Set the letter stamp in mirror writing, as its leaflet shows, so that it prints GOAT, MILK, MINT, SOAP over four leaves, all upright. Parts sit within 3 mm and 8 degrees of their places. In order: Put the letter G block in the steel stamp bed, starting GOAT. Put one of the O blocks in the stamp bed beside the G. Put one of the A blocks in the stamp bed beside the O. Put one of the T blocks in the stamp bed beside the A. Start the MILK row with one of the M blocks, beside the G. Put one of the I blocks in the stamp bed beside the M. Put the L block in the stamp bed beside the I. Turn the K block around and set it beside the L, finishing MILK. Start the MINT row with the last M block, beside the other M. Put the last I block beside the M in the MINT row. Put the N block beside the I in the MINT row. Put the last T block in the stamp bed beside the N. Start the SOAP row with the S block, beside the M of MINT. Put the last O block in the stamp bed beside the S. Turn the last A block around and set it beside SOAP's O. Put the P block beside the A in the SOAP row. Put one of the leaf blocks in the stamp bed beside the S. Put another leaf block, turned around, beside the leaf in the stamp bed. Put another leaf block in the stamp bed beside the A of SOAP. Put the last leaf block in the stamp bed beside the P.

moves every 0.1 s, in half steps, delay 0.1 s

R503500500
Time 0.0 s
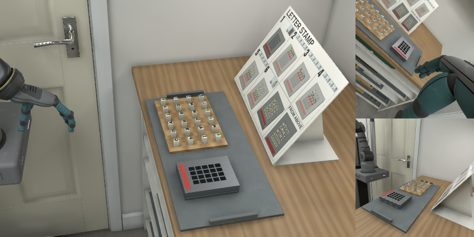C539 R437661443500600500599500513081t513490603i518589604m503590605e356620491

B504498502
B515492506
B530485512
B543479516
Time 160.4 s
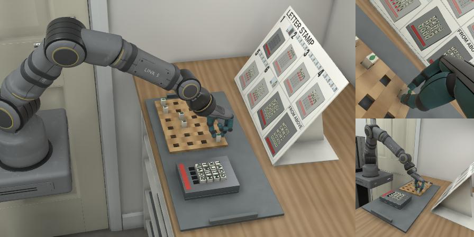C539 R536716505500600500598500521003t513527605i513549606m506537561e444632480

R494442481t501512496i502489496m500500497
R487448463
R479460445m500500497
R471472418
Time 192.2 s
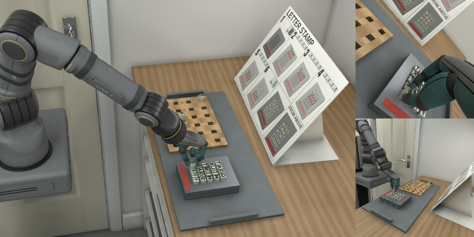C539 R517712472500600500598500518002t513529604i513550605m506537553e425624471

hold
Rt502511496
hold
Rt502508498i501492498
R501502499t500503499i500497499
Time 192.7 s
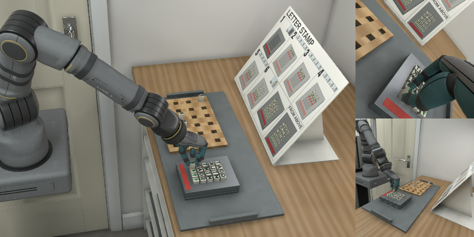C539 R517712472500600500598500518002t513529604i513550605m506537553e425624471

R501504499t499499500i500501500
Rt499499500i500501500
Rt500498500i500502500
Rt500498500i500502500
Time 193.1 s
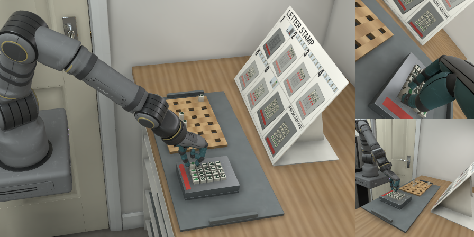C539 R517712471500600500598500518005t513527605i513552606m506537553e425624470

R500500500t500494500i500506500m500500501
R500492500t500491500i500511500m500498503
R499478499i500511500m500499506
R490448490t500495500i500506500m499501506
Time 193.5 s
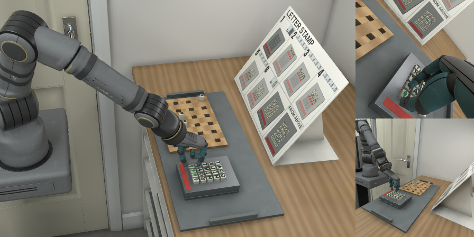C539 R517712471500600500598500518016t513520605i513561605m506536556e425624471

R481418479i499500500m499500505
R469396469i500498500m500500504
R462392462i500498500
R466412466m500500502
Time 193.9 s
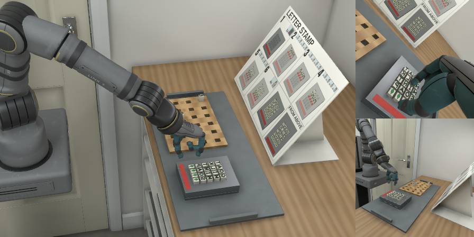C539 R513698467500600500598500518019t513518605i513561605m505536561e417620477

R474440472
R485468484
hold
hold
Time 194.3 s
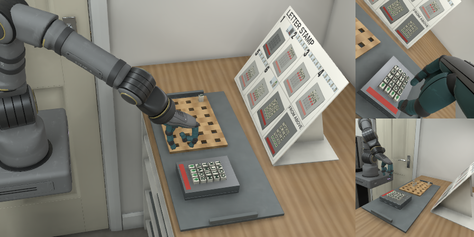C539 R509690464500600500598500518019t513518605i513561605m505536562e414619481

hold
hold
hold
hold
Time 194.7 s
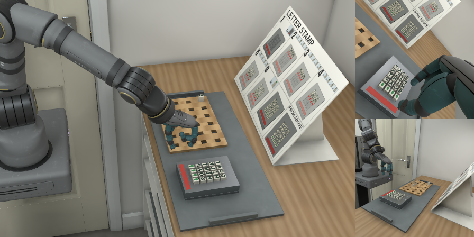C539 R509690464500600500598500518019t513518605i513561605m505536562e414619481

hold
hold
hold
hold
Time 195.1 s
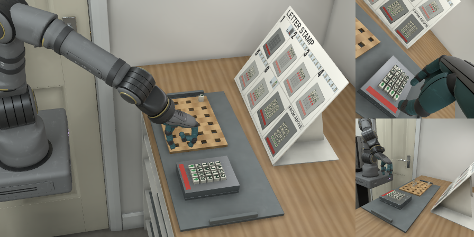C539 R509690464500600500598500518019t513518605i513561605m505536562e414619481

done
